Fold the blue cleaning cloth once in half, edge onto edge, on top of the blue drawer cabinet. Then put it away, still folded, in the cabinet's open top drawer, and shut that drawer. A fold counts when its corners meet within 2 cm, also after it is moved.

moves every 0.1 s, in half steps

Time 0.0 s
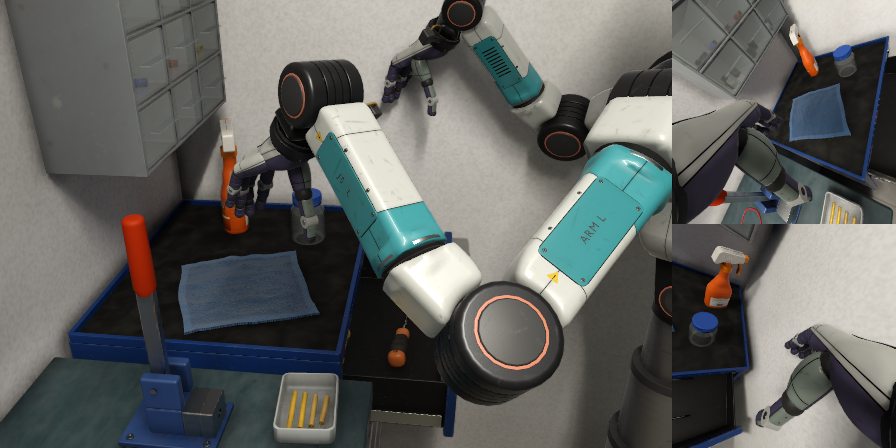C526 R536586554500600500433500574093t515490622i521603619m504605623r487605619l472601598e611596540 L481593443500600500567500426093t515510622i521397619m504395623r487394619l472398598e535590369

hold
L500508512500492500500t500496500i500503501m500504500r500504500l500502501
L497520534500480500500t500493500i500506502m500507500r500507500l500505503
L496530550500472500500t500490500i500509503m500510500r500510500l500507504
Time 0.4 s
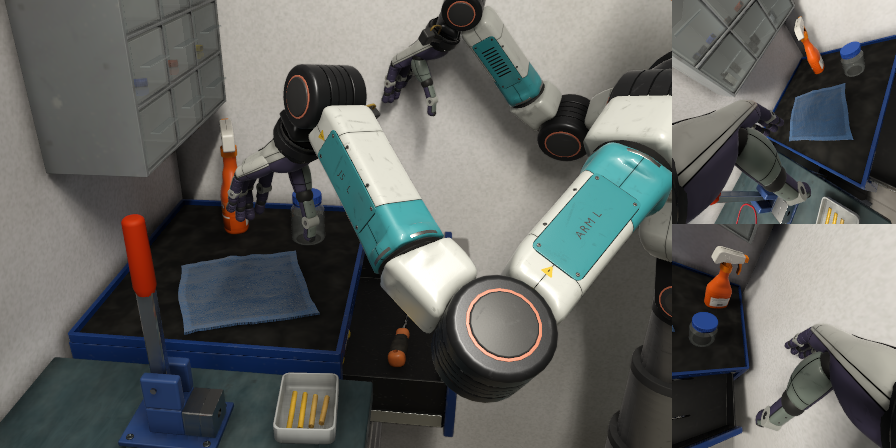C526 R536587553500600500433500574093t515490622i521603619m504605623r487605619l472601598e611597540 L480596448500600500574500433089t515505622i521401620m504400623r488400620l472402600e534589369

R502498500 L494534558500468500500t500489500i500510503m500511500r500510500l500507503
L496536560500466500500t500489500i500511502m500511500r500511500l500507503
L496538562502464500500t500489500i500511501m500511500r500511500l501507503
L496538560502464502500t500490500m500511500r500511500e461480541
